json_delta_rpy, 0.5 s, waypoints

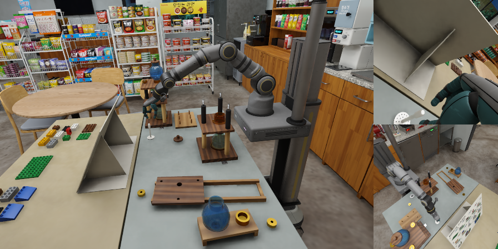R 653 8 135, -1 0 -100, 97 -22 -1, 16, tips 13 19 104, 13 59 105, 5 37 62. Base. Camera 544 1064 615, -6 -89 -46, -99 10 -5

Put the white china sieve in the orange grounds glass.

{"arm": {"position": {"x": 18.0, "y": -11.6, "z": -14.1}, "rotation": {"roll": 0.0, "pitch": -0.4, "yaw": -0.3}, "grip": 0.22, "thumb": {"thumb_x": 0.1, "thumb_y": -0.3, "thumb_z": 0.1}, "index": {"index_x": 0.1, "index_y": 0.4, "index_z": 0.1}, "middle": {"middle_x": -0.1, "middle_y": -0.8, "middle_z": 0.5}}, "base": {"forward": 0.1, "left": -0.2, "turn_left": 0.0}}
